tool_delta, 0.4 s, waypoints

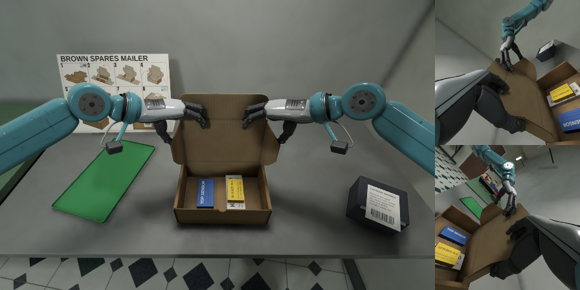R 113 356 404, -31 91 27, -88 -38 30, 77, tips 14 -1 124, 21 93 125, 4 91 125. L -79 355 405, 32 91 27, -87 40 -30, 77, tips 14 0 124, 21 -92 125, 3 -92 125. Base. Head 0 45. Camera 1380, 0 70 71, 100 0 0

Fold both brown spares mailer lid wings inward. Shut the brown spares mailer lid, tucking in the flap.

R496483483487503515497t505504501i500500500m499502500 L493521481510503487497t505496500i500500500m499498500 B500500500 E501500
